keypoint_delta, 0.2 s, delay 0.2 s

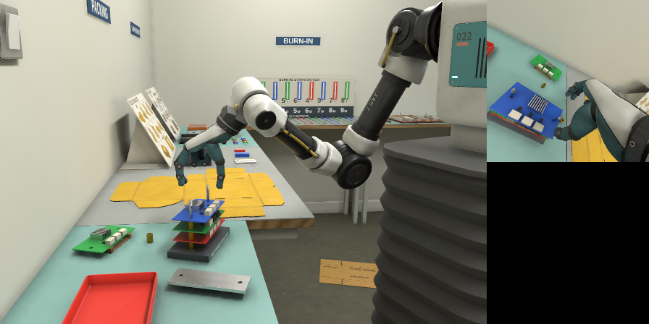R -96 258 927, -3 100 1, -97 -3 24, 72, tips 15 3 124, 24 90 126, 6 91 125, -10 40 66, -21 39 60. Base. Camera 1190, 0 22 97, 100 0 0

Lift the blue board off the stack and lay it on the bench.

R507503439493500503502498501t500500501i501500500r500500499l501500499 B500500500
